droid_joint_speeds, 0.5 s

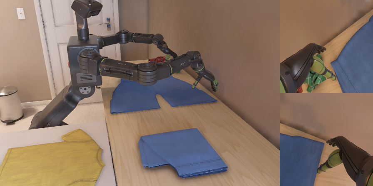R joints 86 39 -79 67 72 -63 41, 666 -250 881, -4 21 -98, 99 -14 -7, 96, tips 15 -12 123, 21 106 124, 4 106 125, -13 107 122, -28 104 102. L joints 89 39 -87 85 61 -68 51, 622 194 876, -1 1 -100, -100 -1 1, 96, tips 15 12 123, 21 -106 124, 4 -106 125, -13 -107 122, -28 -104 102. Torso joints 308. Base. Camera 61 -1418 1423, 18 89 -41, 98 -20 -2

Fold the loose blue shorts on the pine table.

[0.16, -0.25, -0.14, -0.21, -0.10, -0.02, -0.25, 0.00, 0.000, 0.000, 0.000, 0.000, 0.000, 0.000, 0.000, 0.000, 0.000, 0.000, 0.000, 0.000, 0.000, 0.000, 0.000, 0.00, 0.00, 0.00, 0.00, 0.00, 0.00, 0.00, 0.00, 0.000, 0.000, 0.000, 0.000, 0.000, 0.000, 0.000, 0.000, 0.000, 0.000, 0.000, 0.000, 0.000, 0.000, 0.000, 0.000, 0.000, 0.000, 0.000]
